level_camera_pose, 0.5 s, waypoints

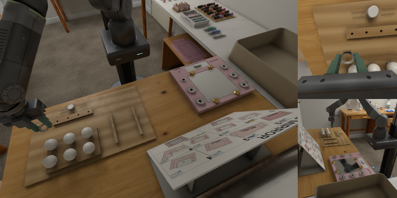R -412 473 226, 1 100 -3, 94 0 34, 36. Base. Camera 553, -2 81 59, 100 3 0
R397618307501600497594500534036 B500500500

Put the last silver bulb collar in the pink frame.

R443614329504599490594500535000
